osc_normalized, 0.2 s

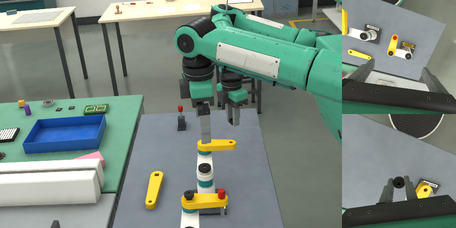R 439 -75 187, 0 0 -100, -41 91 0, 24. L 567 299 399, 0 0 -100, 0 100 0, 110. Base. Camera 630 1148 888, 1 -88 -47, -99 4 -10

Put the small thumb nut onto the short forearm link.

[0.271, 0.188, 0.098, 0.004, 0.001, 0.273, 1.00, 0.002, 0.003, -0.002, 0.000, 0.000, 0.000, -1.00, 0.000, 0.000, 0.000]
